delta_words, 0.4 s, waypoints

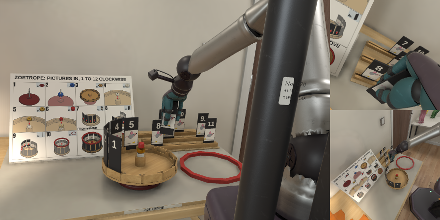R 27 309 996, -9 100 -1, -19 -1 98, 0, tips 16 38 125, 21 54 127, 4 52 125, -12 49 122, -28 49 109. Base. Camera 460, 2 26 97, 100 -8 0

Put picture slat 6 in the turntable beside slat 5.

R left 59 near 59 cw 9 tipleft 3t500510497i499493498m500499500r500498499l500500500
